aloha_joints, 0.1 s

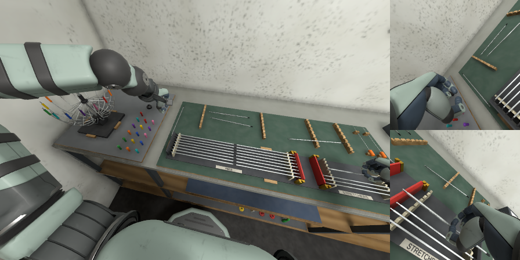R joints 154 90 42 80 77 -4 -90, 416 -557 78, -12 13 -98, 98 -13 -13, 0, tips 15 32 90, 16 44 92, 6 36 59, -8 34 53. L joints 158 40 43 122 56 -6 -15, 474 209 204, 0 0 -100, -100 0 0, 2, tips 14 -29 91, 15 -51 92, 5 -37 62, -8 -34 55. Torso joints 590. Base. Head 12 52. Camera 126 14 556, 60 13 -79, 21 -98 0
[2.750, 0.691, 0.744, 2.130, 0.972, -0.112, -0.266, 0.03, 0.014, -0.029, 0.091, 0.015, -0.051, 0.092, 0.005, -0.037, 0.062, -0.008, -0.034, 0.055, 2.689, 1.576, 0.733, 1.398, 1.337, -0.062, -1.567, 0.00, 0.015, 0.032, 0.090, 0.016, 0.044, 0.092, 0.006, 0.036, 0.059, -0.008, 0.034, 0.053, 0.590, 0.000, 0.000, 0.000, 0.210, 0.905]

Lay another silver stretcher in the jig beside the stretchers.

[2.750, 0.690, 0.744, 2.130, 0.972, -0.113, -0.266, 0.03, 0.014, -0.029, 0.091, 0.015, -0.051, 0.092, 0.005, -0.037, 0.062, -0.008, -0.034, 0.055, 2.672, 1.575, 0.716, 1.391, 1.307, -0.078, -1.567, 0.00, 0.015, 0.032, 0.090, 0.016, 0.043, 0.091, 0.006, 0.036, 0.060, -0.008, 0.034, 0.054, 0.590, 0.000, 0.000, 0.000, 0.210, 0.905]
